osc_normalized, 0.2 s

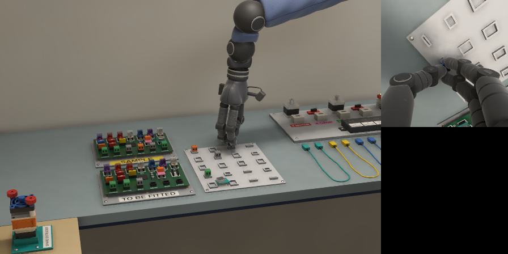R 786 -253 32, 5 11 -99, -9 99 11, 0, tips 0 -8 175, 15 9 177, -15 4 175. Base. Camera 6 1235 774, 48 -78 -39, -85 -52 -1

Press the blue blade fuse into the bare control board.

[0.008, 0.010, 0.091, 0.000, 0.000, 0.000, 1.00, 0.000, 0.072, -0.054, 0.000, -0.059, -0.035, 0.000, -0.057, -0.034, 0.000, 0.000, 0.000]
